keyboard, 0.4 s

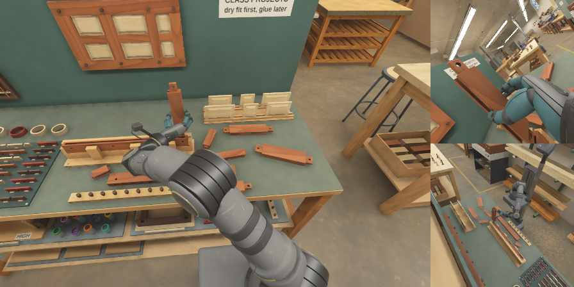R -127 435 526, -6 -1 100, 100 0 6, 36, tips 13 15 105, 20 63 105, 6 63 105. Base. Head -5 48. Camera 1494, 0 74 67, 100 0 0

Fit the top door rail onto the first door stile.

> a1 f8 w1 i1 e2 x15
